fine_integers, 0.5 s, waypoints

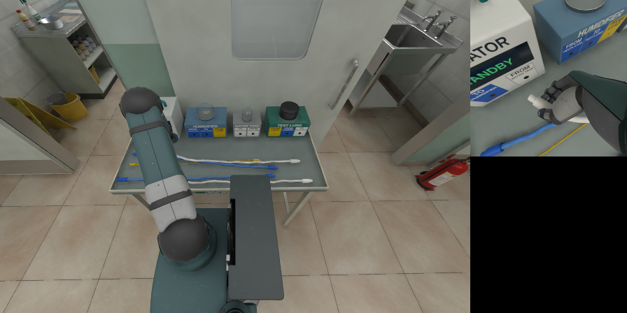R 343 -569 86, 70 -11 -70, -63 -56 -54, 16, tips 14 30 124, 24 62 125, 6 60 125. Base. Head -90 54. Camera -60 100 885, 0 -58 -81, -100 0 0
34318,-56911,8624,-23346,13041,-10409,1598,1449,2996,12383,2386,6186,12523,646,6002,12506,0,0,0,-15696,9488

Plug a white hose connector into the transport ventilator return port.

35348,-57582,7537,-19100,17561,-11073,66,1823,5018,11690,2223,5184,12203,537,4896,11984,6,0,1,-15671,9489
